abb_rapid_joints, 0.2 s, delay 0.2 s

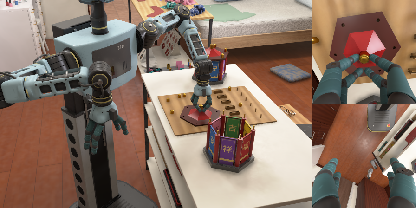R joints 121 72 -105 122 105 -97 -40, 386 -276 314, 0 0 -100, 0 100 0, 112, tips 19 -66 131, 19 66 131, -19 66 131, -19 -66 131. L joints 62 104 -99 128 -109 58 76, 270 411 63, 0 0 -100, 68 73 0, 20, tips 19 19 131, 19 -18 131, -19 -10 131, -19 9 131. Torso joints 732. Base. Camera 1118 -829 979, -58 63 -51, 74 68 -1
T_ROB_R: MoveAbsJ [120.9,71.9,-105.5,122.1,105.4,-96.9,-40.2], vmax, fine, tool0;
T_ROB_R: g_MoveTo 111.7;
T_ROB_R: Set_thumb [18.6,-65.8,131.2];
T_ROB_R: Set_index [18.6,65.7,131.2];
T_ROB_R: Set_middle [-18.6,65.7,131.2];
T_ROB_R: Set_ring [-18.6,-65.7,131.2];
T_ROB_L: MoveAbsJ [61.8,103.6,-98.9,127.7,-108.8,57.5,76.1], vmax, fine, tool0;
T_ROB_L: g_MoveTo 20.1;
T_ROB_L: Set_thumb [18.5,18.7,130.9];
T_ROB_L: Set_index [18.6,-17.6,131.3];
T_ROB_L: Set_middle [-18.6,-9.7,131.0];
T_ROB_L: Set_ring [-18.6,9.2,131.1];
Set_torso [732.2];
Set_base [0.0,0.0,0.0];

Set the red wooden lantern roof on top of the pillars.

T_ROB_L: g_MoveTo 0.0;
T_ROB_L: Set_thumb [18.5,3.7,125.9];
T_ROB_L: Set_index [18.6,5.3,121.2];
T_ROB_L: Set_middle [-18.6,12.8,119.4];
T_ROB_L: Set_ring [-18.6,-14.2,119.5];
